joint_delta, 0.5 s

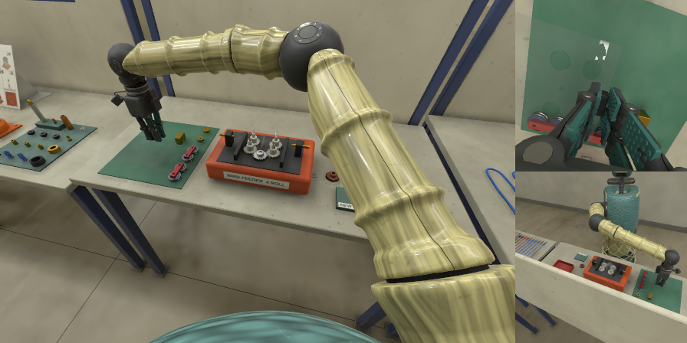R joints 109 -2 71 67 115 80 -5, 805 247 88, 1 0 -100, 93 -36 1, 11. Torso joints 498. Base. Head -7 44. Camera 132 -10 530, 71 -9 -70, -13 -99 0

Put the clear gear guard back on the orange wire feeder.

R555616513618513523500489 B500500500
